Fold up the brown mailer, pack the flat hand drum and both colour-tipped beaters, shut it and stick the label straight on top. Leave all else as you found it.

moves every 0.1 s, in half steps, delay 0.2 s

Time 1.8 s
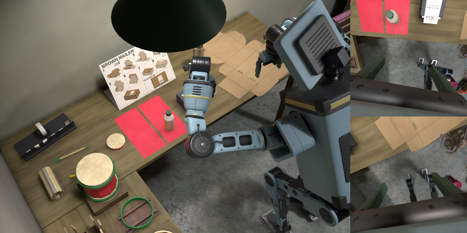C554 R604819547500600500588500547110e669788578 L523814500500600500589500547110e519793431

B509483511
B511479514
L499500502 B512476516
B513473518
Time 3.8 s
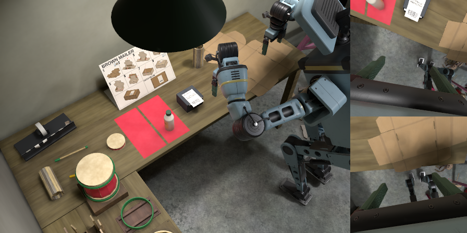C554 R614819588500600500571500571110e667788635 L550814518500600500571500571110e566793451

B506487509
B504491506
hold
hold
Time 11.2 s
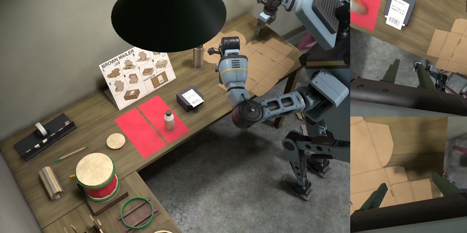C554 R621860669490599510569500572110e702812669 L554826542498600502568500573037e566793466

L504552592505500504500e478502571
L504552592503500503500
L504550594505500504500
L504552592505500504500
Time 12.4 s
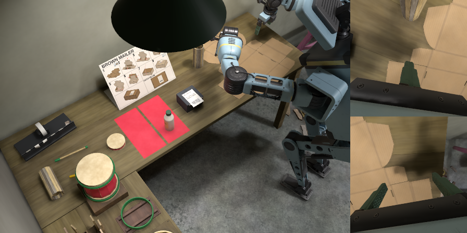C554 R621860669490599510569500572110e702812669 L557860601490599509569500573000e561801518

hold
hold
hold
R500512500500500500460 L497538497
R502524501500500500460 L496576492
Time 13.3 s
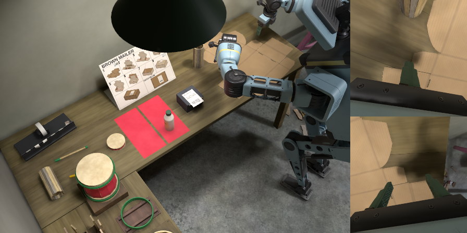C554 R621864669490599510569500572073e702814668 L556873600490599509569500573000e562808519

R502526501499498502460 L500526500
R502526501500500500470 L500522500
R499528502 L500522500
R497530503
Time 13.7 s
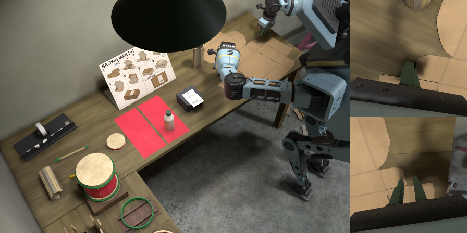C554 R621870669489599509568500573016e703817668 L556882599490599509569500573000e562812519

R499530504
R499528502e503506499
R499530502e503506499
R497528501
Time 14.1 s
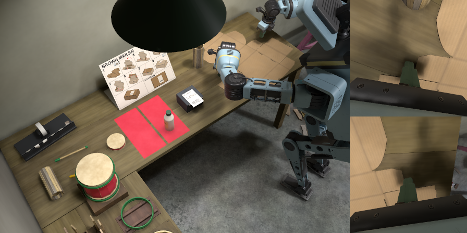C554 R622876669490599510569500573000e703820668 L556882599490599510569500573000e562812519

R498528499
R497524501
R499516502
R499514502
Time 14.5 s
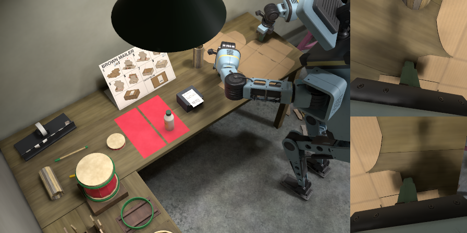C554 R622882669490599509569500573000e703822667 L556882599490599509569500573000e562812519

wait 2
R491510495 L508514509
R486504487 L514506515
R484502486499498502500 L515502518
hold
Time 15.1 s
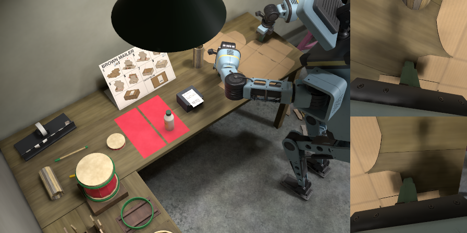C554 R622882669490599510569500573000e702822667 L556882599489599509568501573000e562812519

R495498496 L506498506
R495492496 L508492507503500499500
R492480493 L509480510
R491468489 L511466512
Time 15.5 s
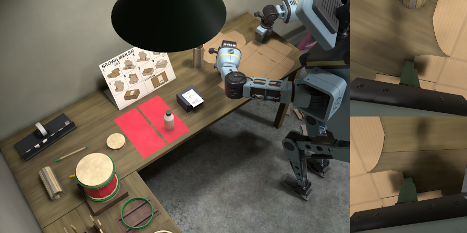C554 R620882668490599510568499573000e701822666 L557882601489599508568501573000e563812521

R487460483 L516458516
R485462482 L516462516e501478511
R499488497 L502490501
R513520513 L488520485
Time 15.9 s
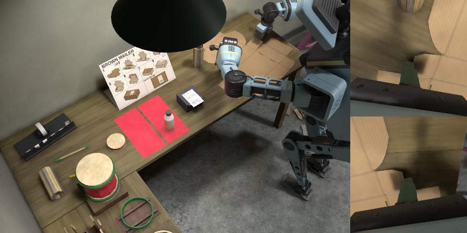C554 R619876667490599511569499573000e701820667 L558876602489599508568502573000e563810521

R514542515e516512503 L486542485
R506546506 L494544494
R497530497 L503530503
R491508490 L508508509
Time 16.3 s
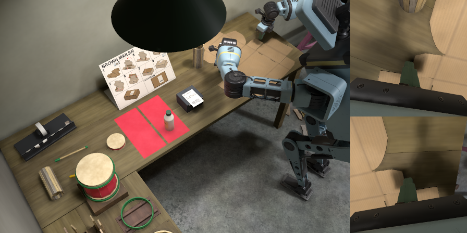C554 R621878668489599510568500573000e702821667 L557879600490599509568500573000e562810519

R491502490 L508500509
L506494506
L508480509
L514464515
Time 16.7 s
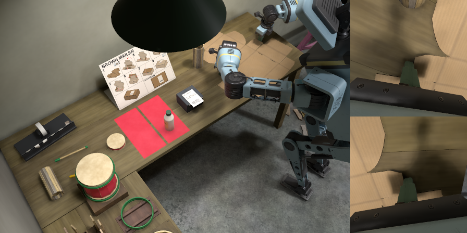C554 R620882668490599510568500573000e701822666 L557882601489599509568501573000e563812521

L523450525
L534446537503500497500e505472527
L551458554509502492500e509482535
L562480566513504487500e514500541
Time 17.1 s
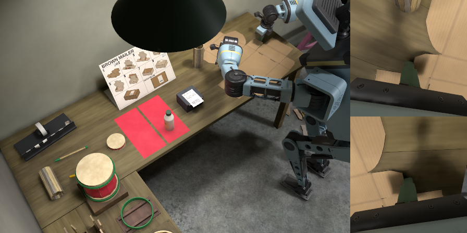C554 R620882668490599510568499573000e701822666 L559875603489599509568501573000e563809522

L558516560510502489500e517518544
L545542547506500494500e517526536
L528560531
L511562517
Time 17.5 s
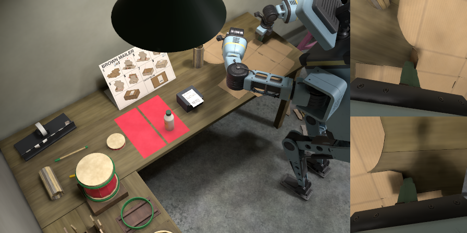C554 R620882667490599510568500573000e701822666 L571871615496599516569492572000e566808530

R496502494 L502542505
R492500491 L500516500
hold
R493496496
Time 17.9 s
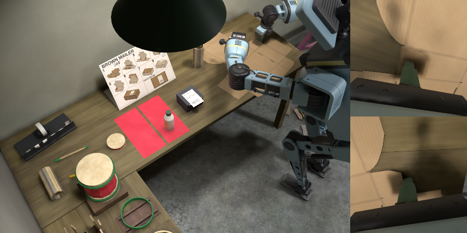C554 R620882667490599510568500573000e701822666 L575881620497599517569490572000e568814535

R491480490
R484462484
R476450473
R463446460497500503500
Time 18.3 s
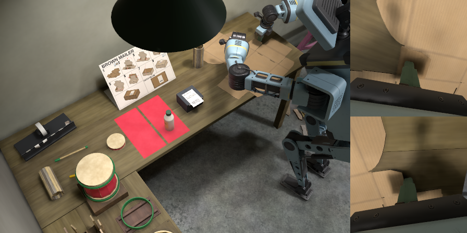C554 R619880666490599510568500573000e700822666 L574881620497599517569490572000e568814535

R447458444491498508500e458482486
R439482432488496511500
R442516440490498509500
R454542450494500506500
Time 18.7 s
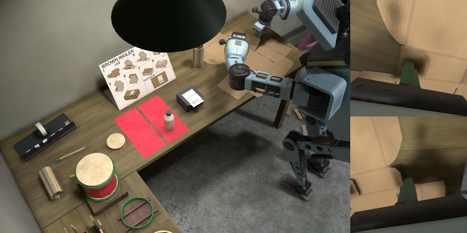C554 R612869659487599507568503573000e694817665 L574881620496599517569490572000e568814535

R472560469495500502500
R486564487 L499508497
R494544498 L491486489
L479462476
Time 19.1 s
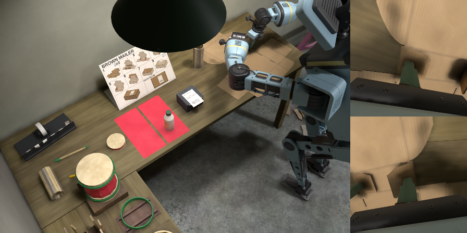C554 R602876648483598502567510574000e687822659 L574881620497598517569490572000e568814535

L466450465499500502500
R503506503 L465460454496500505500e481468457
R513484513 L492476438494500504500e480476447
R523460525 L527488422495500502500e480484436
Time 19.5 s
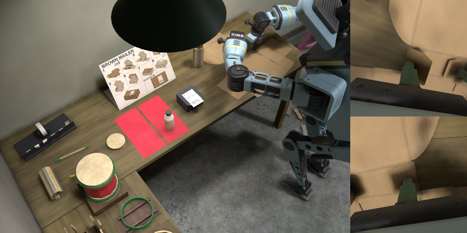C554 R601881648482598501567511574000e686825658 L570874615496599517569491572000e566811530

R532450536504500499500 L546494414497498503500e482490435
R544460538506500496500 L553496413497498503500e486492436
R565474514504502495500 L554498411e490494437
R582488482503502497500e564490530 L553498413496500501500
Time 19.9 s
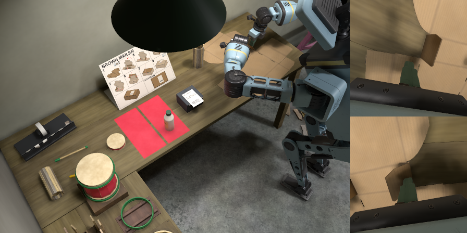C554 R606874652483598503567510574000e691821662 L574871599493599514569495572000e561807517

R591496463503500497500 L553498413495500502500
R593498458503500497500 L556498411497500503500
R593500456503500497500 L554500411497500503500
R595500457501500496500 L549498418
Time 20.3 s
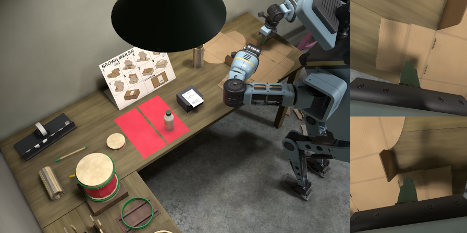C554 R623870650485599506568506574000e704819668 L586870579491599512569498573000e559806503

R597498457501502496500e563494513 L530498449
R596498455501502496500 L510500482498498499500
R596500455501500496500
R588500460501500496500 L499502502498500499500
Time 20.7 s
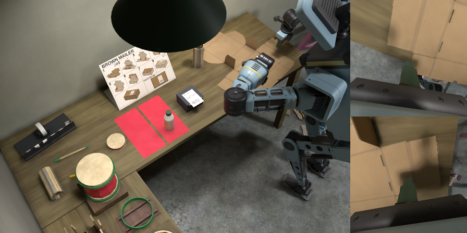C554 R643870641487599508568503573000e718819671 L595870563490599511569499573000e559807493

R555498475
R518500489501500498500
hold
hold
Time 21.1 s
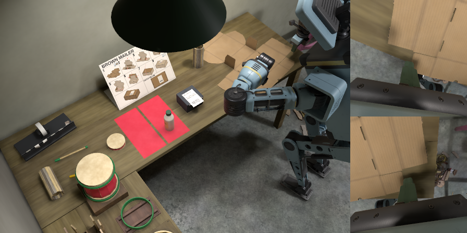C554 R661869632489599509568501573000e728819672 L596870563490599510568500573000e559807493

R496538501 L496536501e501512503
R492570499 L492570499e502526501
R494566498 L494566500
R496540499 L499540502
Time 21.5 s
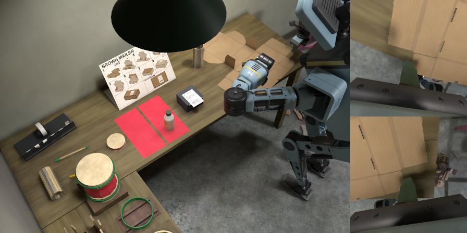C554 R660873632489599510568500573000e728821672 L595873563490599510568500573000e559808493

R492520491 L508518507
R486508485 L514506513
R484506484 L514504513
R489504488 L509502510
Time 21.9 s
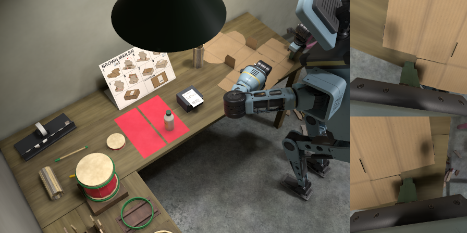C554 R660882632490599510568499573000e727826670 L595882563489599509568501573000e560812494

R492502491 L504500506
R491496490e494496500 L504494508
R489482490e490488503 L506480508
R489468490e489484502 L511466512
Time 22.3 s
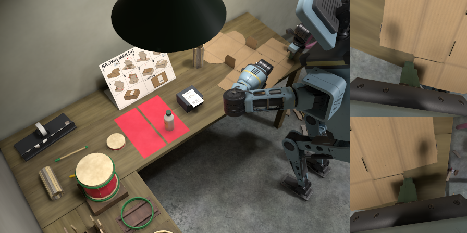C554 R659882631491599511568498573000e725826670 L596882564489599509568501573000e560813496

R487460483 L516460516
R485462482 L516462516
R499490497 L504488501
R513520513 L488522485
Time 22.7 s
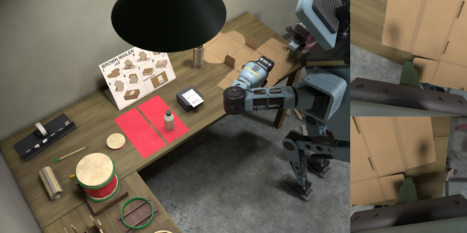C554 R658876630491599511569498573000e722823671 L596876565488599508568502573000e559810498

R512540515 L486542485
R504546506 L494544494
R497530497 L505528504
R492508491 L509508510
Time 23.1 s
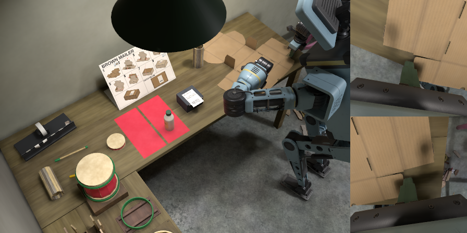C554 R659879631490599510568500573000e726824671 L595879563490599509568500573000e560811494

R491504490 L508500509
L504496508e499492510
L506482508
L513464513
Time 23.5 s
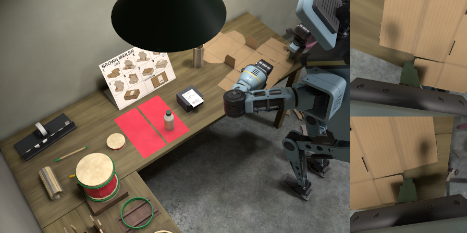C554 R659882631490599510568499573000e725826670 L596882564490599509568501573000e560813496

L521450524
L533446534
L548456552509502492500
L560478565513502487500e505498561
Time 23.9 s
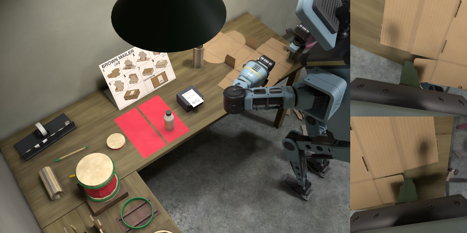C554 R659882631491599511568499573000e725826670 L598875566489599509568501573000e559810500

L555516561510502489500e508514562
L544542549508502494500
L528560529
L512562515
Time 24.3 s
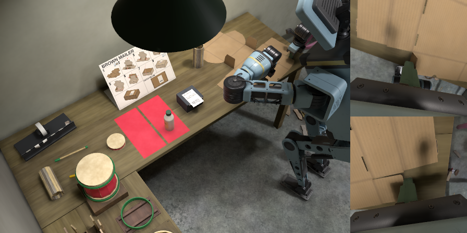C554 R659882631491599510568499573000e725826670 L609871579496599515569492572000e561809513

R491504490 L502540505
R487504487 L499514502501500498500
R489502490
R489498490
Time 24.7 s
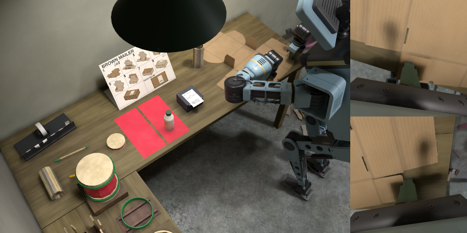C554 R658882630491599510568499573000e724826670 L613881583496598517569490572000e562816518

R487484487
R483464482e476482502
R472450469e459476503 L502512501
R462446457496498505500
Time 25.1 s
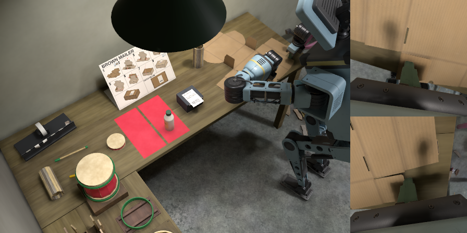C554 R657881629491599511569499573000e723826670 L613881583497599517569490572000e562816517

R448460442490496509500
R437482430485496512500
R443516438489498509500
R454542450494498506500
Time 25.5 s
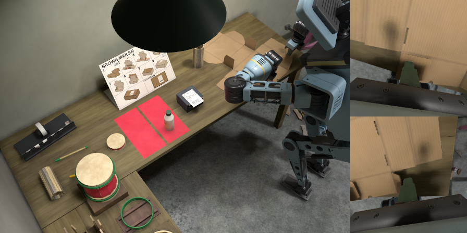C554 R650870622487599508568503573000e712822670 L613881582497598517569490572000e562816517

R472560469497498503500
R486562487e494528487 L498508499
R495540496 L489486490
L479462476499500502500
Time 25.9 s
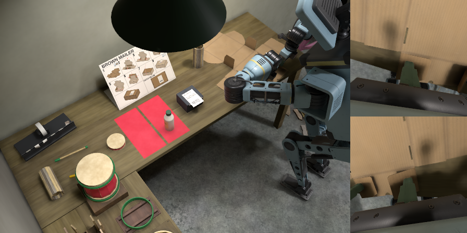C554 R640877611483598502567510574000e702830664 L613881583497598517569489572000e562816517

L466452465497500503500
R503510503 L454460461495500502540e488462447
R513488513 L432472470494498500540e491466440
R523464525 L414482481491500495540
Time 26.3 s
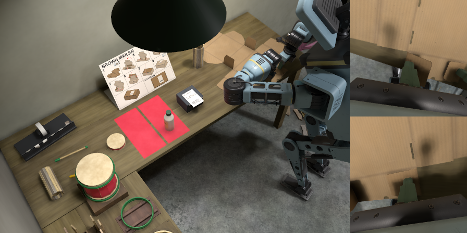C554 R640880610482598502567511574000e702831664 L609874578496599516569491572000e561812511

R533450539503500499500 L404486490490500492540
R539460552504502495540 L401488493490500492540
R528472573501502492540 L399490493490500492534
R512484589495500490540 L407490494492500493500
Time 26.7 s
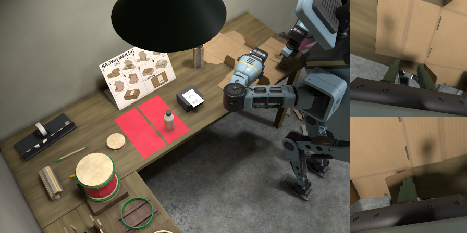C554 R644874615483598503567510574000e708827667 L591870573499599510569493572051e559807498

R504488601493500489540 L442494495
R503488602492500491540e545472511 L482498498498500499500
R503488602492500491540e535472510
R501490596492500491500 Le499494502
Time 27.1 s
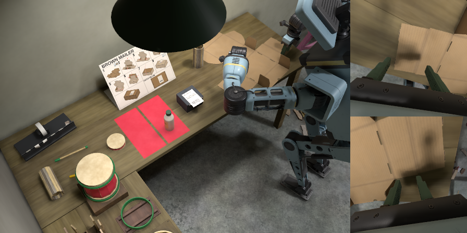C554 R648870634489599501568507573045e720821671 L573868572504600505568494573085e559806493

R501494559496500494500
hold
R500500500
hold
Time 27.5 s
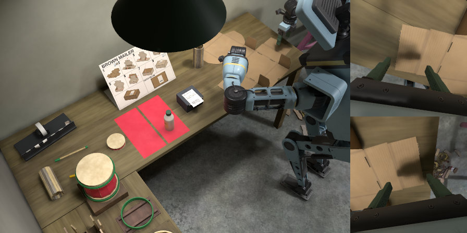C554 R649867653495600495568507573085e725817672 L573868572504600504568494573085e559805494

hold
hold
R496532505500498500500 L499532502500498500500
R494562511 L499562502
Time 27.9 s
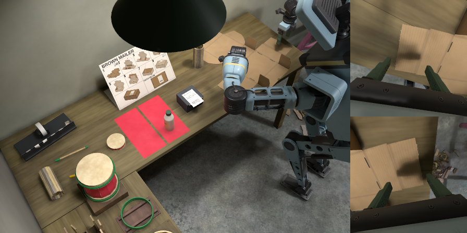C554 R649867653495600496568506573085e725817672 L573868572504600504568494573085e559805494

R494562511500498500500 L499562502500498500500
R496542505 L499542502
R499530502 L500530500
R498524499 L501524503
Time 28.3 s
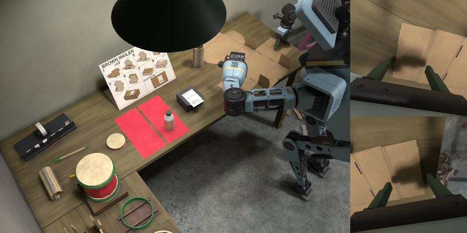C554 R648878654495600495567506574085e725821672 L573878572504600504567494574085e559810495

R492514491 L508512509
R486506485 L514504515
R486504485 L512502515e499496515
hold
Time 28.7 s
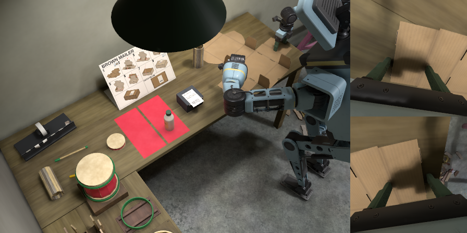C554 R647882654496600497567505574086e724823671 L574882573503600504567495574085e560812496

R496502494 L503498503
L503494503
L504484506
L507474511
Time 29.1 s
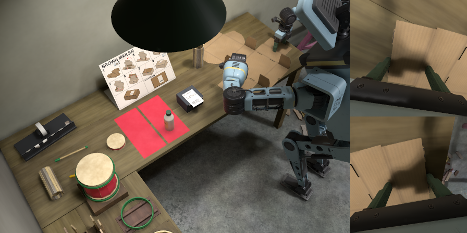C554 R646882653496600497567505574086e722824671 L574882574503600504567495574085e560811498

L515464518
L523456525
L531452534
L538458538
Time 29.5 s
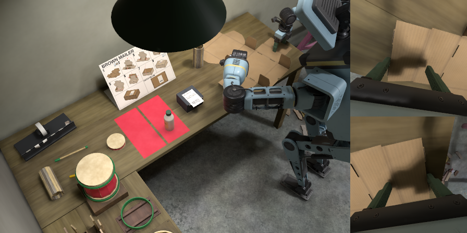C554 R646882653497600497567504574087e722824671 L575876576503600503567496574087e559809499

L539478541
L536502538504500495460e503500535
L519530519504500495460e502508518
L504554501503502497460
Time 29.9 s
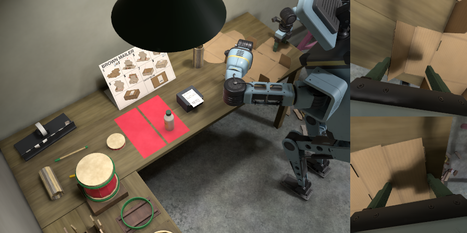C554 R647882653497600497567504574087e723823671 L581867582501600502567498574087e559806506

L495576490501502496460
R495502502500500500500 L498504506501500498508
R498504506
L500482506
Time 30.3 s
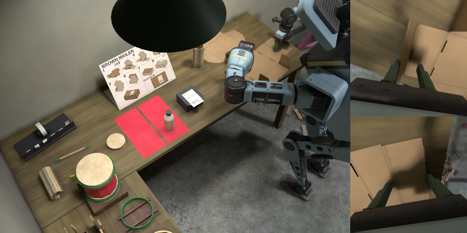C554 R647882653497600497568504574086e723824671 L580871580497600497567504574035e560806509

hold
hold
hold
R501502498 L499512502501502498460
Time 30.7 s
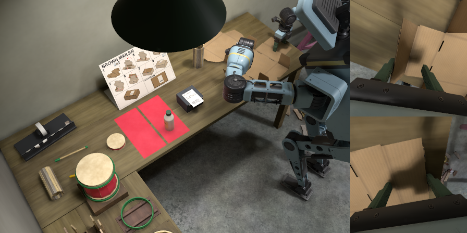C554 R647882654497600498568503574085e722823671 L579867582497600499567503574065e560804509

L497528501501502496460
L496534501501502496460
L496534501503502497460
L497534501503502499464
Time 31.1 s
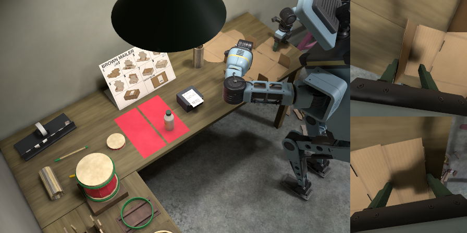C554 R647882654497600498568503574085e722823671 L579871582499600499567501574043e560806508

L500532500501500498500e501508503
L502518501
L502514501
hold
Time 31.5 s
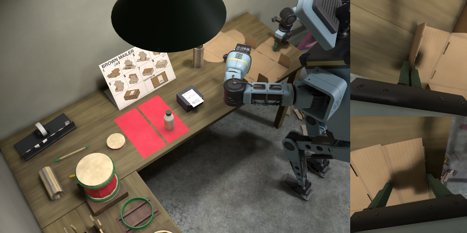C554 R647882654497600498567503574085e722823671 L578876582500600501568499573002e560809507

hold
hold
R496502494496502501500
R492500491493502502500
R493500489
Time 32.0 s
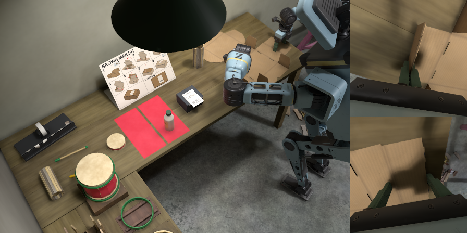C554 R647882654497600498568503574085e723823671 L578876582500600501568499573002e560808508

R493496489495500502500
R490480486
R484462484
R477446475
